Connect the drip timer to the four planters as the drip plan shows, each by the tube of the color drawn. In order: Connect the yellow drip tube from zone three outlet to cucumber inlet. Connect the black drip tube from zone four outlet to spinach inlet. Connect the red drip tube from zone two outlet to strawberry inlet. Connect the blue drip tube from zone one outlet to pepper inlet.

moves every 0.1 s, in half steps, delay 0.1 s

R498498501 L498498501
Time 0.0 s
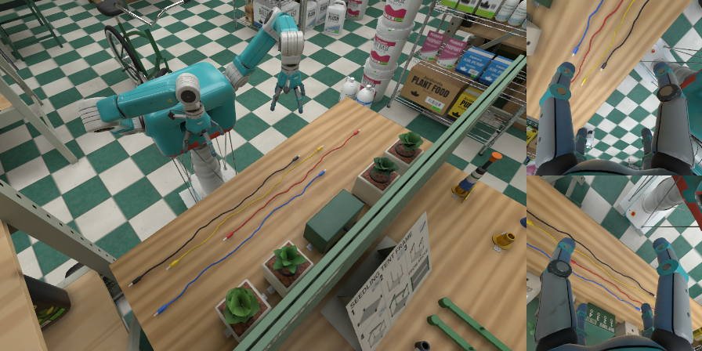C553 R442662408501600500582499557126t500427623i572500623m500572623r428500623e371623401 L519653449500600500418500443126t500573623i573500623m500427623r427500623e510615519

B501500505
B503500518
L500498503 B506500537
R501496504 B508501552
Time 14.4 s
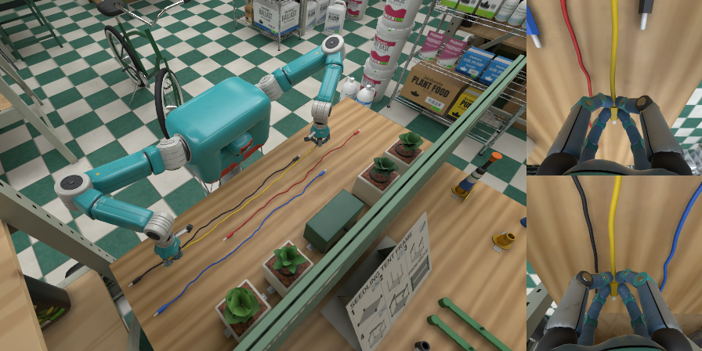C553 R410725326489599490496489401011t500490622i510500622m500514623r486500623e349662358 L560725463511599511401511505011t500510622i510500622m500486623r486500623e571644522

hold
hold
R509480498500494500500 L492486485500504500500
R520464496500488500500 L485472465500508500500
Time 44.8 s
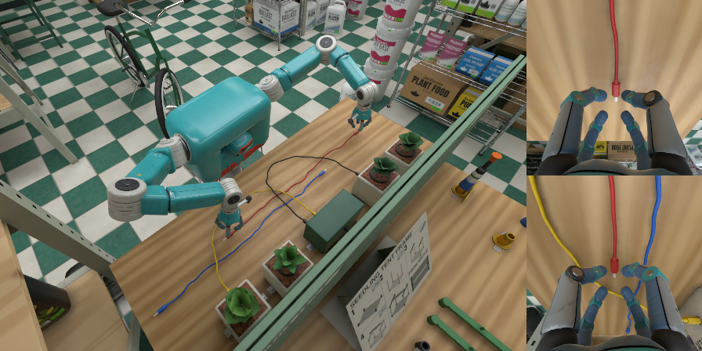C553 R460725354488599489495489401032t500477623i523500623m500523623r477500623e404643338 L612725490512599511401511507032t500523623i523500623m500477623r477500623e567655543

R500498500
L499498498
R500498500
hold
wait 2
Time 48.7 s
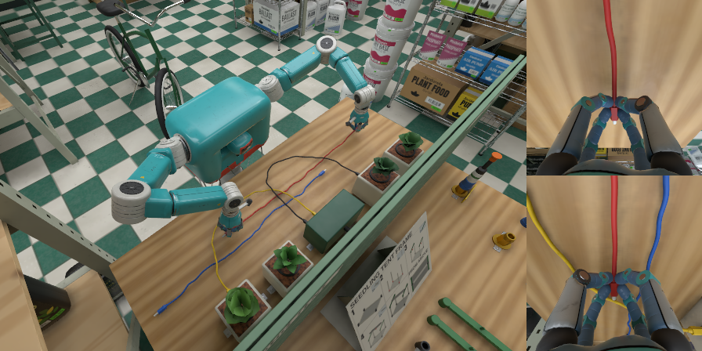C553 R460728354488599490496489401012t500488620i510500620m500514621r485500622e405644337 L610728490512599510401511507011t500510622i510500622m500486623r485500623e567655544

R498482501 L500482500
hold
Ri481500488r524500484
hold
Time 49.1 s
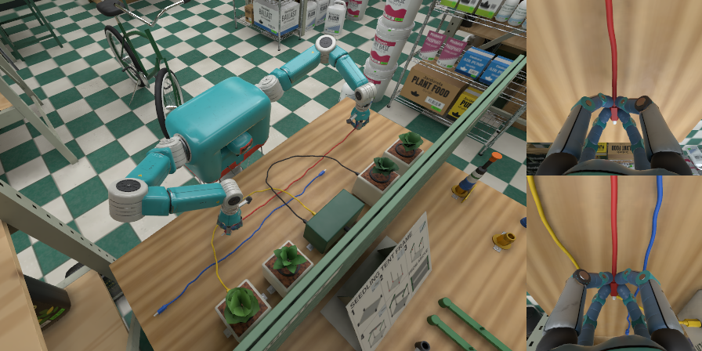C553 R460726354488599490496489401012t500488620i510500620m500514622r485500622e404643338 L610726490512599510401511507011t500510622i510500622m500486623r485500623e567655544

hold
hold
Rt500513493 L500498503
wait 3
R514486509500498500500 L500482494499506498500
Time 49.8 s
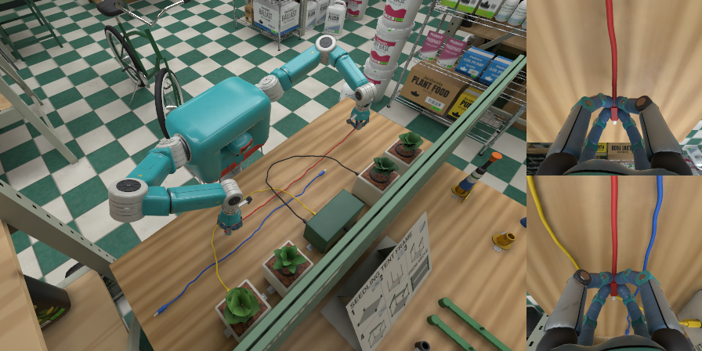C553 R460726354488599490496489401012t500489621i510500620m500514622r485500622e404643338 L610726490512599510401511507011t500510622i510500622m500486623r485500623e567655544

R531472518500494500500 L501466489499514498500
R552458529500482500500 L502460485500524500500
R564450534500468500500e560472519 L504462483500534500500
R571452539500460500500e565474523 L504464480500542500500
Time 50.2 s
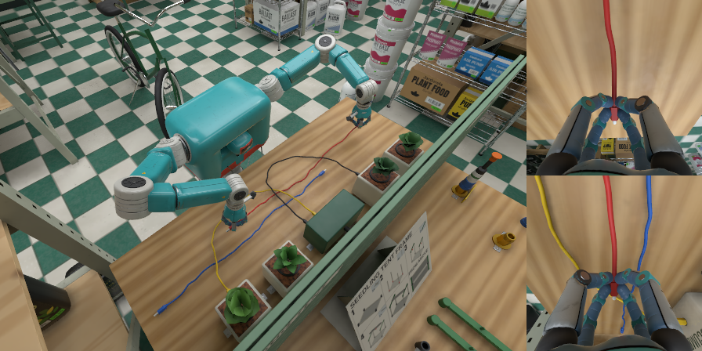C553 R469720358489599489506489401012t500489621i510500620m500514622r485500622e414639340 L611720488513599509403511520011t500510622i510500622m500486623r485500623e567654544

R572460543502454499500e565482523 L503464479500544500500
R574470542502452499500 L504468475502544499500
R577476542500452500500 L506472471502546499500
R578486543500452500500 L506480468500546500500
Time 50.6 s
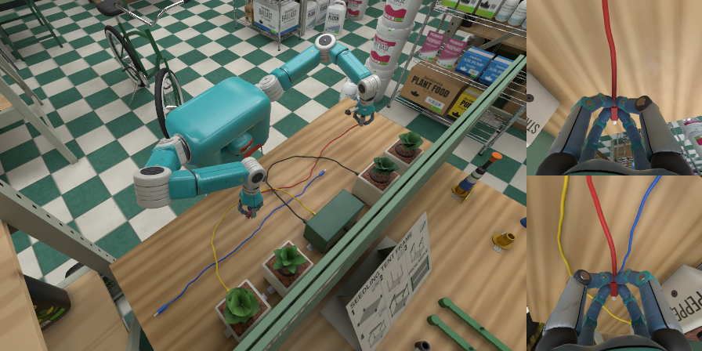C553 R485712367494599486539489408012t500489621i510500620m500514622r485500622e428637345 L612713482516599504414511550011t500510622i510500622m500486623r485500623e567652541

R578492543500454500500 L506488465500544500500
R578496543502454499500 L508496464499544498500e509492476
R579498545502452499500 L508504464499546498500
R578500543500452497500e566512535 L506510468500546500500
